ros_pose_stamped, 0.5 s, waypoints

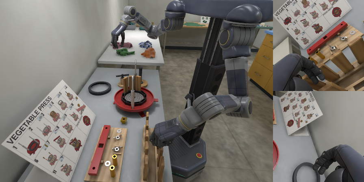R 397 -379 361, 0 0 -100, 97 26 0, 27, tips 15 26 125, 24 68 126, 6 68 125, -10 41 66, -21 39 60. L 489 314 175, 0 0 -100, -86 52 0, 23, tips 15 -28 125, 24 -65 126, 6 -66 125, -10 -40 66, -21 -39 60. Base. Camera 755 598 666, -38 -74 -55, -89 45 1
right_pose: {position: {x: 0.3967, y: -0.3790, z: 0.3611}, orientation: {x: 0.610, y: 0.792, z: 0.001, w: 0.001}}
right_gripper: {position: 0.0273}
right_thumb: {thumb_x: 0.0150, thumb_y: 0.0256, thumb_z: 0.1246}
right_index: {index_x: 0.0239, index_y: 0.0681, index_z: 0.1257}
right_middle: {middle_x: 0.0062, middle_y: 0.0677, middle_z: 0.1253}
right_ring: {ring_x: -0.0098, ring_y: 0.0405, ring_z: 0.0656}
right_little: {little_x: -0.0214, little_y: 0.0389, little_z: 0.0598}
left_pose: {position: {x: 0.4892, y: 0.3145, z: 0.1748}, orientation: {x: 0.491, y: -0.871, z: 0.001, w: 0.002}}
left_gripper: {position: 0.0229}
left_thumb: {thumb_x: 0.0153, thumb_y: -0.0278, thumb_z: 0.1248}
left_index: {index_x: 0.0241, index_y: -0.0654, index_z: 0.1258}
left_middle: {middle_x: 0.0058, middle_y: -0.0661, middle_z: 0.1250}
left_ring: {ring_x: -0.0101, ring_y: -0.0400, ring_z: 0.0660}
left_little: {little_x: -0.0211, little_y: -0.0393, little_z: 0.0596}
base: {forward: 0.0000, left: 0.0000, turn_left: 0.000}

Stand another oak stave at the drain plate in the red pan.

right_pose: {position: {x: 0.3966, y: -0.3790, z: 0.3612}, orientation: {x: 0.610, y: 0.792, z: 0.001, w: 0.001}}
right_gripper: {position: 0.0274}
right_thumb: {thumb_x: 0.0151, thumb_y: 0.0258, thumb_z: 0.1247}
right_middle: {middle_x: 0.0062, middle_y: 0.0682, middle_z: 0.1252}
right_ring: {ring_x: -0.0098, ring_y: 0.0405, ring_z: 0.0657}
right_little: {little_x: -0.0208, little_y: 0.0393, little_z: 0.0591}
left_pose: {position: {x: 0.4900, y: 0.3143, z: 0.1408}, orientation: {x: 0.491, y: -0.871, z: 0.001, w: 0.002}}
left_gripper: {position: 0.0135}
left_thumb: {thumb_x: 0.0153, thumb_y: -0.0338, thumb_z: 0.1238}
left_index: {index_x: 0.0242, index_y: -0.0594, index_z: 0.1248}
left_middle: {middle_x: 0.0058, middle_y: -0.0626, middle_z: 0.1250}
left_ring: {ring_x: -0.0101, ring_y: -0.0399, ring_z: 0.0660}
left_little: {little_x: -0.0208, little_y: -0.0394, little_z: 0.0596}
base: {forward: -0.0001, left: 0.0001, turn_left: 0.000}
